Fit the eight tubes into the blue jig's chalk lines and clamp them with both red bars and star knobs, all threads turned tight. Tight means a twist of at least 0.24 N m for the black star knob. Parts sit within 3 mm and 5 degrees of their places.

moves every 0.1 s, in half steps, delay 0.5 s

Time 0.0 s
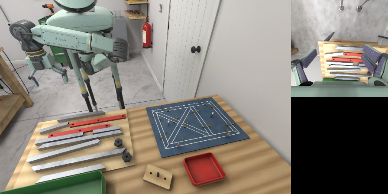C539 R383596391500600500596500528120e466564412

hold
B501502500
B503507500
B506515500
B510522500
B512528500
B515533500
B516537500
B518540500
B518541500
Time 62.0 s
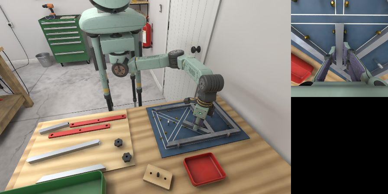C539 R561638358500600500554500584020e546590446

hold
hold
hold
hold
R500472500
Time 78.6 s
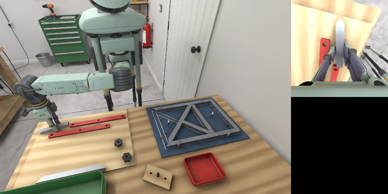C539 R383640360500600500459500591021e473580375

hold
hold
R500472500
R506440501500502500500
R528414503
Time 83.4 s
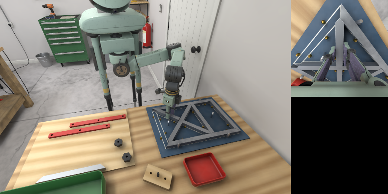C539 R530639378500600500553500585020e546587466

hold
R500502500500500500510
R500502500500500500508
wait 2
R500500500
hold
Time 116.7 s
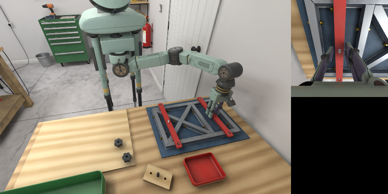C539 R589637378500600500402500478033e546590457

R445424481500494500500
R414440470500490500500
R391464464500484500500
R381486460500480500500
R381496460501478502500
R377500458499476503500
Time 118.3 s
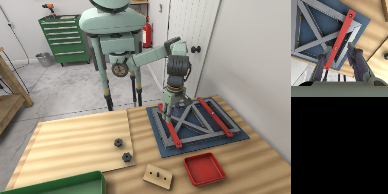C539 R524618356501600501421501439046e540572445

R383504459498478501500e462510420
R390514462498480501500e457502426
R400522467500484500500
R430530476
R460532486499496503500
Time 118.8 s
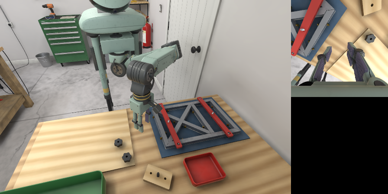C539 R493619345501600500438501421046e534571427

R487522494
R497506499
hold
hold
hold
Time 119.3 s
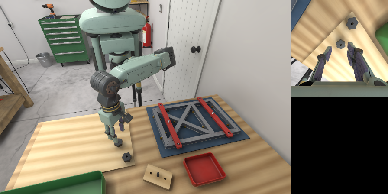C539 R468624336501600501449501414046e523572408

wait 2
R502512499500498500500
R503522501500496500500
R503528501500496500500
R500528500
R500530500500498500500
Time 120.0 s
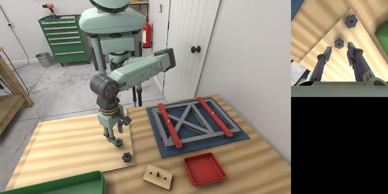C539 R467626336500600500450500413046e523573407

R500532500
R502534499
R500532500
R500524500
R500514500
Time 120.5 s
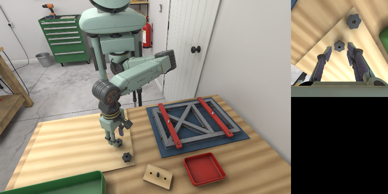C539 R467632336500600500452500412046e524575407

hold
hold
R500500500500500500460
R500500500500500500460
R500500500500500500460
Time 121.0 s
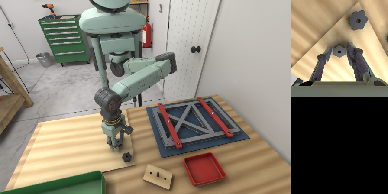C539 R468639336500600500452500412046e525579406

R500498500500500500460
hold
hold
hold
hold
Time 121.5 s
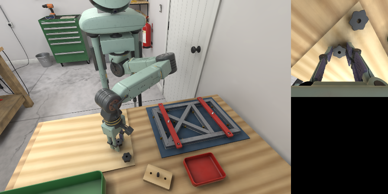C539 R467640336500600500452500412036e525579406

hold
hold
R500474500
R504444502
R524418508499496498500
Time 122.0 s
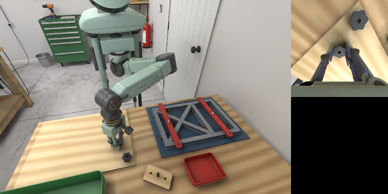C539 R468639336500600500452500412033e525579406

R550410518500488500500
R582430528500474500500e528476558
R604458535500460500500e546510563
R620480542503446501500e551520572
R621494541503438501500e542508575
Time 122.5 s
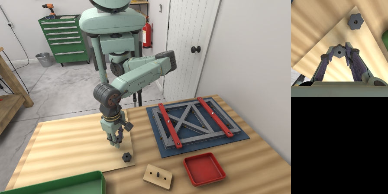C539 R468632336500600500453500412033e524576407

R623500542502432499500e532494582
R623500542501428497500e526494581
R620500542500426500500e519492573
R621500541500422500500e514490570
R621500541502420499500
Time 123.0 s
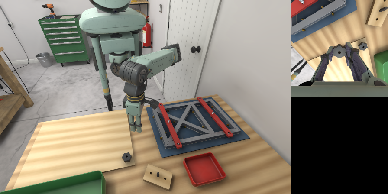C539 R493618345499600500484500401033e533573422

R616500539502424499500
R619500540502422499500
R623500542499422498500
R623500542499426498500
R620500542499430498500
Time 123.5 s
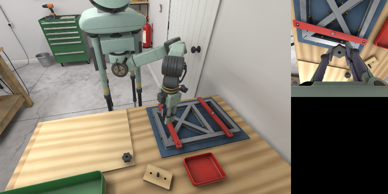C539 R525618356499600500551500414033e539572443

R623502542502434499500
R619506540502442499500e505516504
R615516538501450497500
R600526533501462497500
R566534521499478498500
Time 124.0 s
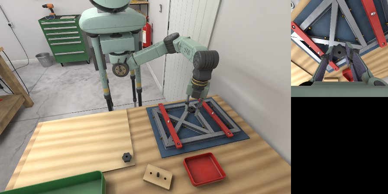C539 R557618367499600500594501467033e540570455

R534538512499490498500
R511526502
R502510499
hold
hold
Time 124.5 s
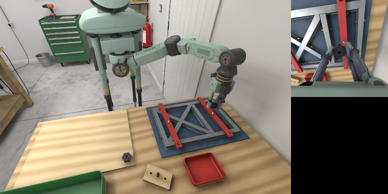C539 R586622378499600500599501512033e541573455

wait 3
R500510500
R499522498
R500522500
R500516500
R500512500
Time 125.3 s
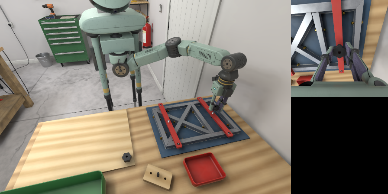C539 R588626378500600500599500514033e542576456

R500512500
hold
hold
R498502501501536502504
R498502501500574500500
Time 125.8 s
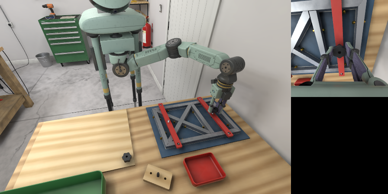C539 R588631378500600500599500514033e543578456

R498502501500598500500
R498502501501604502500
R498502501500608500500
R498502501500610500500
R498502501502608499500
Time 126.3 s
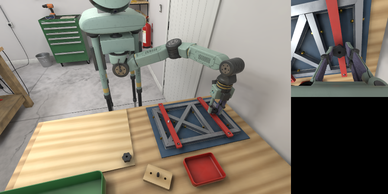C539 R589632378500600500600500497033e543579456

R498502501502612499500
R498502501500610500500
R498502501500610500500
R498502501502610499500
R498502501502610499500
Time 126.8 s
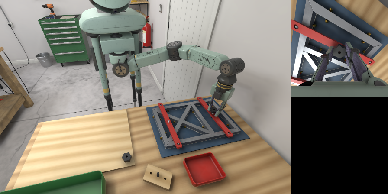C539 R589632378500600499557500418033e544582457

R498502501502610499500
R498502501502610499500
R498502501502608499500
R498502501502608499500
R498502501502608499500
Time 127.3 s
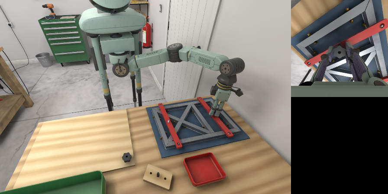C539 R589632378500600499462500408033e545585456

R498502501502612499500
R498502501500612500500
R498502501500610500500
R498502501500610500500
R498500501500610500500
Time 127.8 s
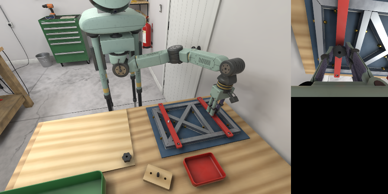C539 R589632378500600500402500480033e546587456

R498500501500612500500
R498500501500612500500
R498500501500612500500
R500500500500608500500
R500500500500612500500
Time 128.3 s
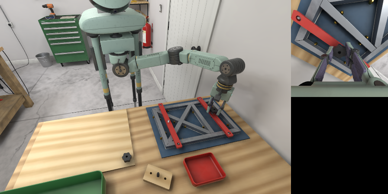C539 R588632378500600500429500571033e546589456

R500500500500608500500
R500500500500602500500
R498500501500586500500
R500500500500552500500
hold
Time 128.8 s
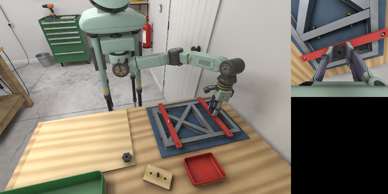C539 R588632378500600500521500598033e546590456

hold
R500500500500500500500
R500500500500502500511
hold
hold
